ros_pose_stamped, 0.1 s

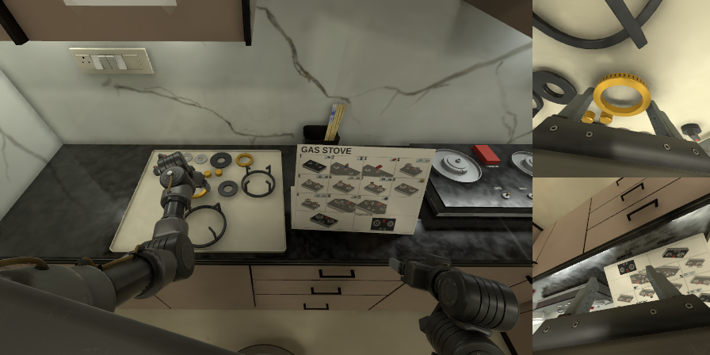R 420 -270 189, 56 0 -83, 0 100 0, 83. L 625 428 31, 34 3 -94, -10 99 0, 91. Base. Camera 126 20 770, 63 16 -76, 25 -97 0
right_pose: {position: {x: 0.4204, y: -0.2699, z: 0.1891}, orientation: {x: 0.001, y: 0.956, z: -0.001, w: 0.292}}
right_gripper: {position: 0.0832}
left_pose: {position: {x: 0.6255, y: 0.4283, z: 0.0306}, orientation: {x: -0.051, y: 0.983, z: 0.008, w: 0.175}}
left_gripper: {position: 0.0907}
base: {forward: 0.0000, left: 0.0000, turn_left: 0.000}

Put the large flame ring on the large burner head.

right_pose: {position: {x: 0.4199, y: -0.2702, z: 0.1894}, orientation: {x: 0.001, y: 0.956, z: -0.001, w: 0.292}}
left_pose: {position: {x: 0.6220, y: 0.4266, z: 0.0781}, orientation: {x: -0.047, y: 0.982, z: 0.008, w: 0.181}}
left_gripper: {position: 0.0847}
